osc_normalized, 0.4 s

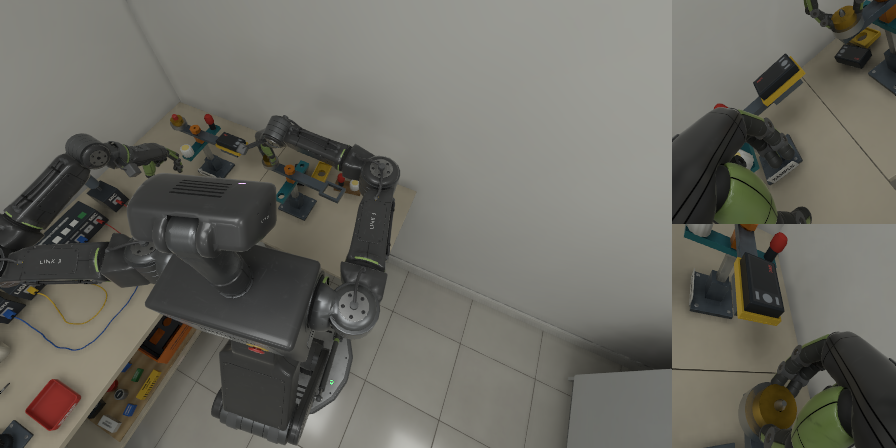R 492 176 243, 0 2 -100, 67 74 2, 32, tips 15 23 124, 24 70 125, 6 70 125, -10 43 56, -22 42 51. L 308 409 297, 1 -1 -100, -97 26 -1, 45, tips 15 -16 124, 24 -77 125, 6 -77 125, -10 -40 66, -22 -39 59. Base. Camera -96 -225 1017, 46 14 -88, 27 -96 -1

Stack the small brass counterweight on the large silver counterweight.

[-0.002, -0.001, -0.011, 0.000, 0.000, 0.000, 0.36, -0.019, -0.219, 0.075, 0.015, 0.115, 0.032, 0.005, 0.102, 0.038, 0.000, 0.000, 0.000, 0.000, 0.000, 0.000, 0.000, 0.000, 0.000, 0.000, 0.000, 0.000, 0.05, 0.000, 0.000, 0.000, 0.000, 0.000, 0.000, 0.000, 0.000, 0.000, 0.000, 0.000, 0.000, 0.000, 0.000, 0.000, 0.000, 0.000, 0.000]
